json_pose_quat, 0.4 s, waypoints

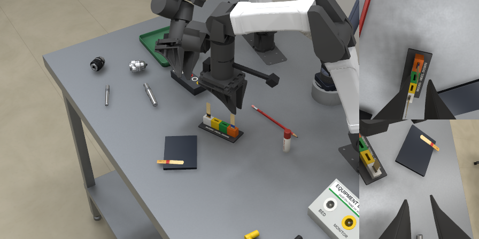R 395 -82 135, 40 58 -71, 80 16 58, 28. L 310 64 103, 1 -5 -100, 83 56 -2, 22. Camera 771 1144 1051, -21 -74 -64, -94 33 -7
{"right": {"position": [0.395, -0.082, 0.135], "rotation": [0.001, 0.526, 0.761, 0.379], "gripper": 0.028}, "left": {"position": [0.310, 0.064, 0.103], "rotation": [0.016, 0.471, 0.882, -0.019], "gripper": 0.022}}

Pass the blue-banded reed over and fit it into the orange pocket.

{"left": {"position": [0.306, 0.100, 0.133], "rotation": [0.017, 0.470, 0.882, -0.021]}}
